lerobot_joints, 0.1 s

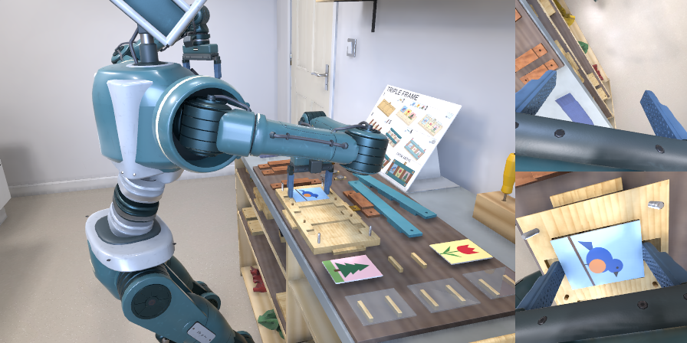R joints 76 29 -88 101 -101 85 2, 431 -70 42, -1 5 -100, 94 -34 -3, 101. L joints 135 76 -97 120 -60 115 -102, 302 331 326, 0 -1 -100, -47 88 -1, 110. Torso joints 377. Base. Camera -243 -872 515, 49 79 -36, 84 -54 -2
{"right_j1.pos": 76.4, "right_j2.pos": 28.8, "right_j3.pos": -88.1, "right_j4.pos": 100.8, "right_j5.pos": -100.9, "right_j6.pos": 85.0, "right_j7.pos": 1.8, "right_grip.pos": 92, "left_j1.pos": 135.1, "left_j2.pos": 76.4, "left_j3.pos": -97.3, "left_j4.pos": 120.1, "left_j5.pos": -60.0, "left_j6.pos": 115.1, "left_j7.pos": -101.7, "left_grip.pos": 100, "t1.pos": 377.1, "forward.pos": 0.0, "left.pos": 0.0, "turn_left.pos": 0.0}

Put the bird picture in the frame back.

{"right_j1.pos": 76.6, "right_j2.pos": 28.0, "right_j3.pos": -88.8, "right_j4.pos": 100.6, "right_j5.pos": -101.7, "right_j6.pos": 85.8, "right_j7.pos": 3.0, "right_grip.pos": 83, "left_j1.pos": 135.1, "left_j2.pos": 76.4, "left_j3.pos": -97.3, "left_j4.pos": 120.1, "left_j5.pos": -60.0, "left_j6.pos": 115.1, "left_j7.pos": -101.7, "left_grip.pos": 100, "t1.pos": 377.1, "forward.pos": -0.1, "left.pos": 0.2, "turn_left.pos": 0.0}
